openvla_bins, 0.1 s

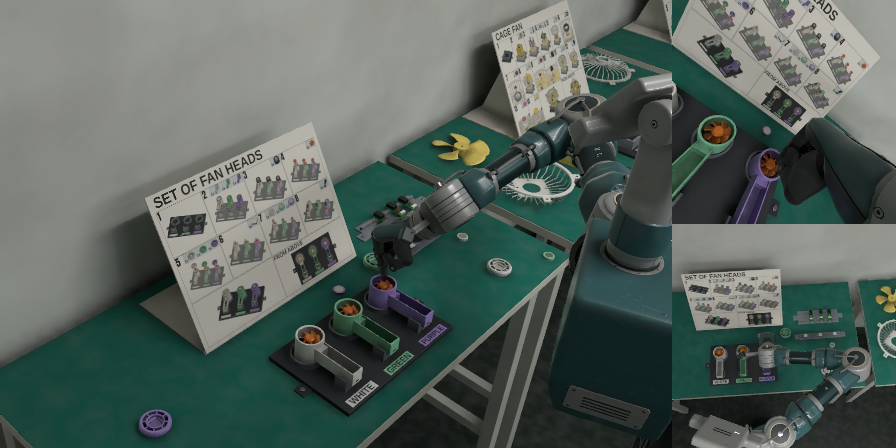R 97 89 1536, -7 82 57, -75 -42 51, 0, tips 22 46 81, 17 50 125, 6 44 75, -10 40 66, -22 38 61. Base. Camera 1035, 7 -82 -57

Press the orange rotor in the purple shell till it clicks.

128 130 129 128 128 128 0 128 128 128 128 128 128 128 128 128 128 128 128 128 128 128 128 128 128
